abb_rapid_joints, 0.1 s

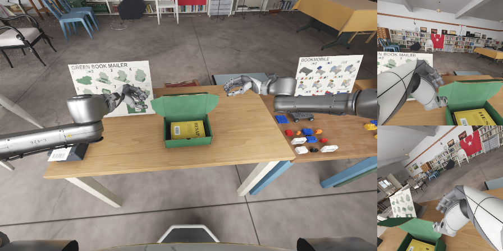R joints 69 63 -100 84 35 26 119, 727 -197 222, -11 89 -44, 99 12 -1, 32, tips 15 27 134, 25 75 135, 7 75 135, -11 76 131. L joints 40 71 -62 127 6 -41 123, 619 183 250, 28 -63 -72, -96 -22 -18, 32, tips 15 -26 134, 25 -75 136, 6 -75 136, -11 -76 131. Torso joints 784. Base. Head 0 50. Camera 132 -1 678, 64 -1 -77, -1 -100 0
T_ROB_R: MoveAbsJ [68.5,63.3,-99.9,84.3,35.5,25.8,119.0], vmax, fine, tool0;
T_ROB_R: g_MoveTo 31.9;
T_ROB_R: Set_thumb [14.7,26.8,133.8];
T_ROB_R: Set_index [24.7,74.7,135.3];
T_ROB_R: Set_middle [6.7,75.1,135.0];
T_ROB_R: Set_ring [-11.3,75.7,131.3];
T_ROB_L: MoveAbsJ [39.7,71.4,-62.3,127.2,5.9,-40.6,123.3], vmax, fine, tool0;
T_ROB_L: g_MoveTo 32.4;
T_ROB_L: Set_thumb [14.6,-26.4,134.4];
T_ROB_L: Set_index [24.8,-74.8,135.8];
T_ROB_L: Set_middle [6.3,-75.2,135.6];
T_ROB_L: Set_ring [-11.1,-75.6,131.5];
Set_torso [784.3];
Set_base [0.0,0.0,0.0];
Set_head [-0.5,50.3];

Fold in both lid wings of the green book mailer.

T_ROB_R: g_MoveTo 31.8;
T_ROB_R: Set_thumb [14.5,26.9,133.8];
T_ROB_R: Set_index [24.6,74.3,135.5];
T_ROB_R: Set_middle [6.7,75.1,134.9];
T_ROB_R: Set_ring [-11.3,75.8,131.3];
T_ROB_L: MoveAbsJ [37.4,70.9,-59.7,118.4,10.3,-24.8,123.7], vmax, fine, tool0;
T_ROB_L: g_MoveTo 32.0;
T_ROB_L: Set_thumb [14.7,-26.4,134.4];
T_ROB_L: Set_index [24.4,-74.1,135.3];
T_ROB_L: Set_middle [6.3,-75.1,135.6];
Set_base [0.1,0.0,0.0];
Set_head [-0.6,50.3];
